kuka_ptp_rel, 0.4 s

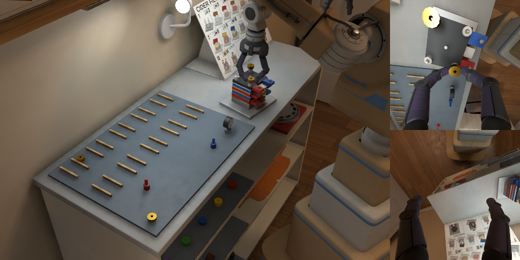R joints 132 10 -115 96 -69 38 84, 387 -134 267, 0 0 -100, 0 100 0, 126, tips 0 -74 146, 0 74 147. L joints 121 23 -131 108 -56 17 -157, 386 230 133, 0 0 -100, -84 -54 0, 19, tips 0 18 146, 0 -17 146. Torso joints 503. Base. Camera -532 1046 871, 66 -43 -62, -54 -84 0

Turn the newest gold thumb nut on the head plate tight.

R: PTP_REL {A1 -0.02, A2 -0.04, A3 -0.04, A4 -0.09, A5 0.00, A6 0.03, A7 -0.06}
L: PTP_REL {A1 -1.57, A2 1.12, A3 2.50, A4 -0.33, A5 -2.37, A6 -0.88, A7 17.49}
L: GRIP(26.9)
L: SET_thumb({thumb_x 0.0, thumb_y 8.1, thumb_z 1.3})
L: SET_index({index_x 0.0, index_y -9.7, index_z 1.8})
